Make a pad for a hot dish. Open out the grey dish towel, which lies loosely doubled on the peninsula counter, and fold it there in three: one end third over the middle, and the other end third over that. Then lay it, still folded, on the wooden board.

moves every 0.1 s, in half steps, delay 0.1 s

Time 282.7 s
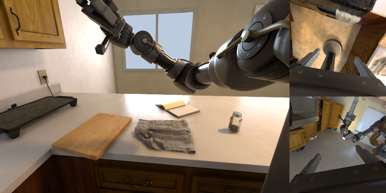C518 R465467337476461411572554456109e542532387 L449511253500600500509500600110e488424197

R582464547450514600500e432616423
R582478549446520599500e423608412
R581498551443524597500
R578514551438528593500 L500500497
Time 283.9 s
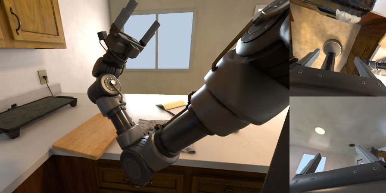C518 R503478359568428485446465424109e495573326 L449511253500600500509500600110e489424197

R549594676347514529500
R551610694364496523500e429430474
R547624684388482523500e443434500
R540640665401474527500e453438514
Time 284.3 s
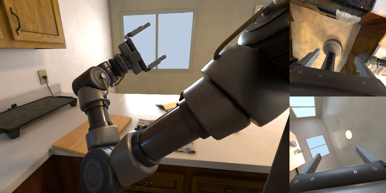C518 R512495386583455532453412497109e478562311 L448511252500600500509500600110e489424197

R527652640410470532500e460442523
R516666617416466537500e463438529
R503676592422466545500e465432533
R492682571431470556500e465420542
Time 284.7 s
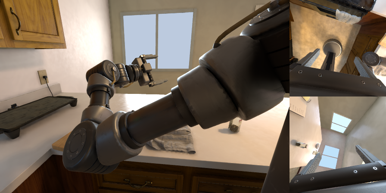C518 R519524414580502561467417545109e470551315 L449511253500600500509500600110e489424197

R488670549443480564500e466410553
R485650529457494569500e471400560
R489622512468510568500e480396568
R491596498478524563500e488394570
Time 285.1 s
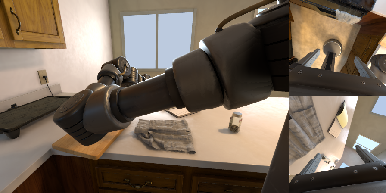C518 R517557424559554560490431572109e464534324 L449511253500600500509500600110e489424197

R494578489483536558500e497396570
R491566484486542552500e505402566
R485556478485542546500e512406562
R480550474485540540500e517416561
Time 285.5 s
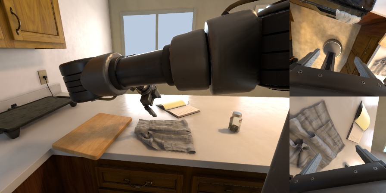C518 R515574423543580541531444577109e463515337 L449511253500600500509500600110e489424197

R472544472485540538500e521424554
R464538471485538535500e525430550
R457532470483534533500e529438548
R453526471485530529500e529442542
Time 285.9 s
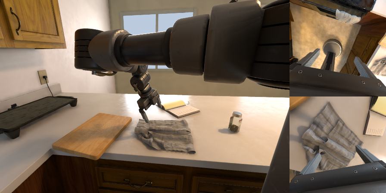C518 R510583418529593523563463568109e467500347 L449511253500600500509500600110e489424197

R452520473484526526500e528448538
R453514474487522523500e526454531
R456510477487520521500e526462528
R458508478488518519500e522470523
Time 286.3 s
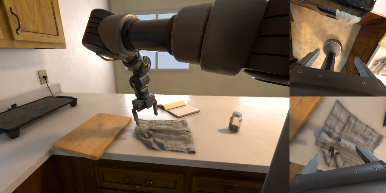C518 R502587413516598511579481559109e473490354 L449511253500600500509500600110e488423197

R462504482489516515500e521474522
R468502485491512513500e518480519
R475502489493508510500e513482512
R483500492496506507500
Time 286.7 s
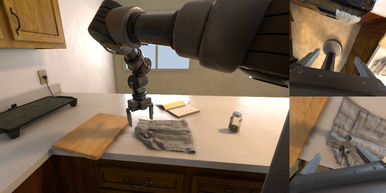C518 R493589409504600502587496549109e477484358 L449511253500600500509500600110e489424197

R490500493499504504500
R497498497
R499498499499500501500
hold
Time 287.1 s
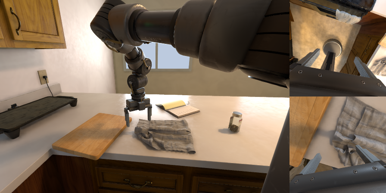C518 R490589408500600500589500547109e478483359 L449511253500600500509500600110e489424197

hold
hold
R505510497500484500460
R510520492500470500460
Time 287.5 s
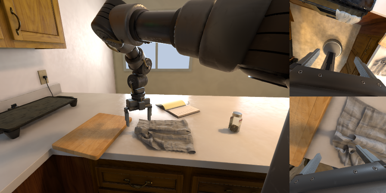C518 R490589408500600500588500547109e478483360 L449511253500600500509500600110e489424197

R512528489500460500460
R512528489500460500460
R514526491500460500460
R514526491500460500461
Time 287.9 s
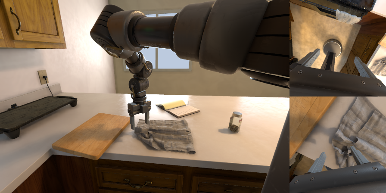C518 R492594407500600500576500565070e477488359 L449511253500600500509500600110e489424197

R512526489500460500500
R512526489500458500500
R512526489500458500500
R512526489500460500500
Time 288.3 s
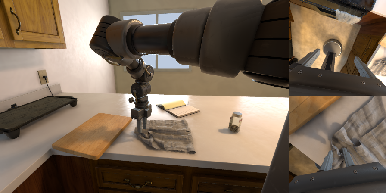C518 R495599405500600500555500584031e475494358 L449511253500600500509500600110e489424197

R514526491501460501500
R511526491500462500500
R510528492500468500500
R508528494500476500500
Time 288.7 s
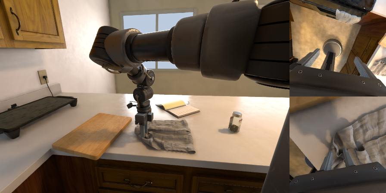C518 R497603403500600500533500594031e474501357 L449511253500600500509500600110e489424197

R505518497
R503508497500496500490
R498500496
R498500490500500500490
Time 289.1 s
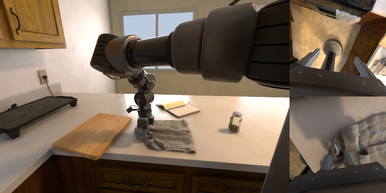C518 R498608402500600500520500598031e474505357 L449511253500600500509500600110e489424197

R496500486500500500490
R496500486500500500490
R496498486500500500490
R498498487500500500494
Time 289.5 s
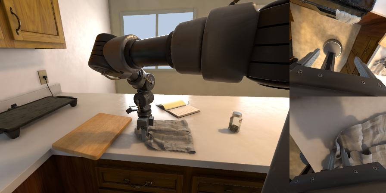C518 R497608400500600500520500598012e473505356 L449511253500600500509500600110e489424197

R500500492500500500494
R501498493
R498482487500500500495
R496468478
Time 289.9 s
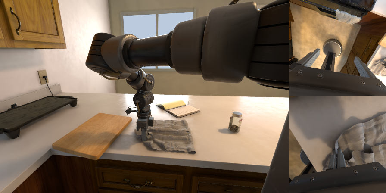C518 R497608399500600500520500598001e472504354 L449511253500600500509500600110e489424197

R496472480e489470488
Re497484495
R500496497
hold
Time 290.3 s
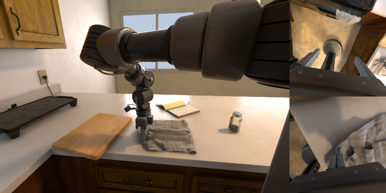C518 R496603395500600500520500598001e470500352 L449511253500600500509500600110e489424197

hold
hold
hold
hold
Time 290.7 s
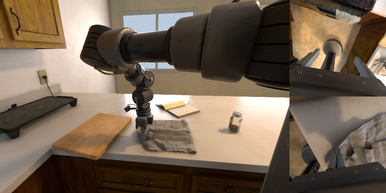C518 R496603396500600500520500598001e470500352 L449511253500600500509500600110e489424197

R495496493503516500500
R491494489504532498500
R488492484504540498500
R488492484504542498500
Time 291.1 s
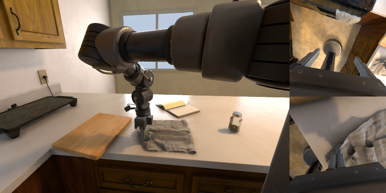C518 R496603395500600501529499596001e469499350 L449511253500600500509500600110e489424197

R488492484504542498500
R488492484504542498500
R488494486504540496500
R488496486504540496500
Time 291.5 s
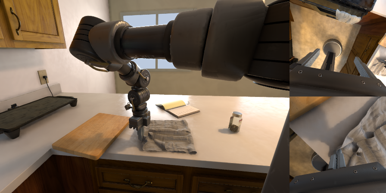C518 R493601392502600504554496584001e467496346 L449511253500600500509500600110e489424197

R487496488505540494500
R485496487507540493500
R484498488508540491500
R482500490508540491500e489490474
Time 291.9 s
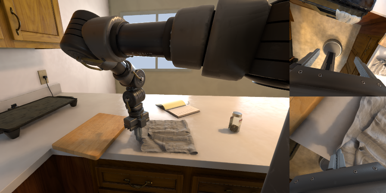C518 R491601389507600505574491567001e464494341 L449511253500600500509500600110e489424197

R484500491507540493500
R483500492507540493500
R484502494507540490500
R484504494504540487500
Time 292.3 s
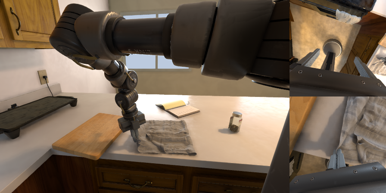C518 R488601388514599507587485547001e462492337 L449511253500600500509500600110e489424197

R483504492503538484500
R483506495503538484500
R481506497505538486500
R481508497504540487500
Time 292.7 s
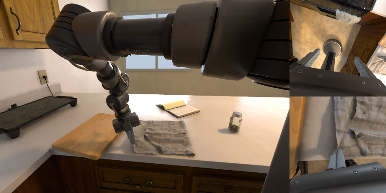C518 R484601386525597505594474520001e462493335 L449511253500600500509500600110e489424197

R481508497502538486500
R481510497501538484500e510522525
R480512498499538483500e510534531
R477514498498538485500e516536542
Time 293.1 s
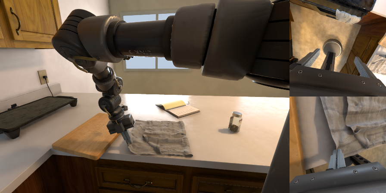C518 R480603386535594498594465496001e463495339 L449511253500600500509500600110e489424197

R477514498498538485500e525536550
R479512500498536485500e530536556
R487508502498524490500
hold
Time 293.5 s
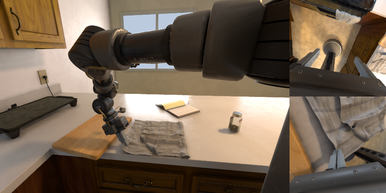C518 R476606386543589487585455474001e467502347 L448511253500600500509500600110e488424197

hold
hold
R500498497501502499500
hold
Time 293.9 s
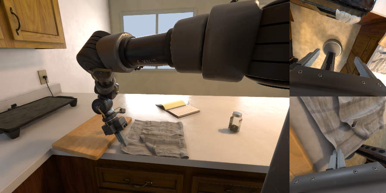C518 R475606386544588484583453471001e469504350 L449511253500600500509500600110e489424197

hold
hold
hold
hold
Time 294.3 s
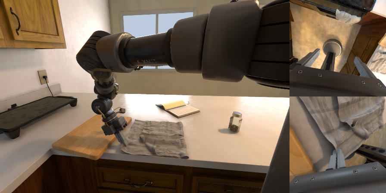C518 R475606386544588484583453470001e469504350 L449511253500600500509500600110e489424197

R501498499500500500516
R500500500
R500500500
R500500500500500500500
